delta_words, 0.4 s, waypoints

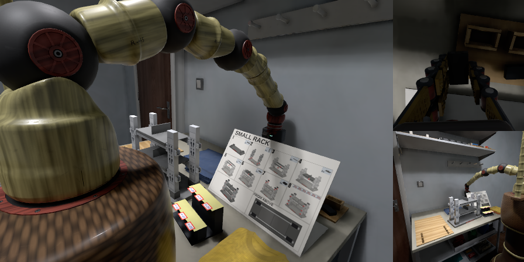R 357 422 861, 1 100 1, 73 0 -68, 28. Base. Camera 514, 0 29 96, 100 -1 0

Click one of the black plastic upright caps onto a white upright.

R left 37 up 66 away 73 tipnear 1 ccw 21 close 28 B500500500
